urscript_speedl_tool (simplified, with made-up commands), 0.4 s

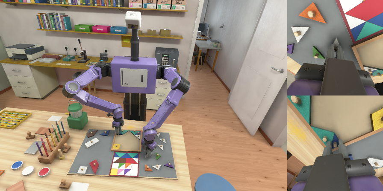R -165 870 898, 0 100 0, -33 0 -94, 23. L 65 875 700, 0 100 0, -75 0 66, 10. Base. Camera 907, 2 51 86, 100 -4 0

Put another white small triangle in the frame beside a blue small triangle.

right: speedl(in_tool([-0.001, 0.000, -0.025, 0.00, 0.00, 0.00]), a=5)
right: rq_move(192)
left: speedl(in_tool([0.000, 0.001, -0.028, 0.00, 0.00, 0.00]), a=5)
left: rq_move(235)
set_base([0.000, 0.000, 0.000])
